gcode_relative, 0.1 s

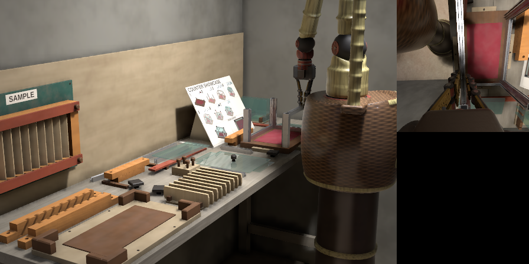R 273 -282 1032, -1 1 -100, 100 -10 -1, 13. Base. Camera -363 2242 1556, 41 -88 -25, -91 -42 -1

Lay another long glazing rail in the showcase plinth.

G91 G1 X0.1 Y0.0 Z-15.8 A0.0 B0.0 C0.0 S0.0
